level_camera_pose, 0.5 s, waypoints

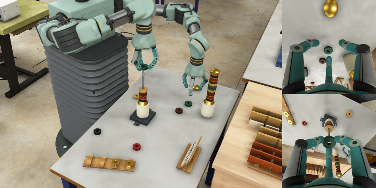R 14 607 983, 0 100 0, 64 0 76, 32, tips 0 -23 146, 21 12 146, -21 12 146. L 258 823 1118, 0 100 0, 99 0 17, 60, tips 0 38 147, 32 -19 146, -33 -19 146. Base. Camera 888, 0 61 79, 100 -1 0
R503652496500600500564500576032t500500500i500500500m500500500 L564706530500600500599500517060t500500500i500500500m500500500 B500500500

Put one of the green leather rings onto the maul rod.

R503659495500600500564500576017t500512495i485490493m516492493 L559714518500600500599500517060m500501500
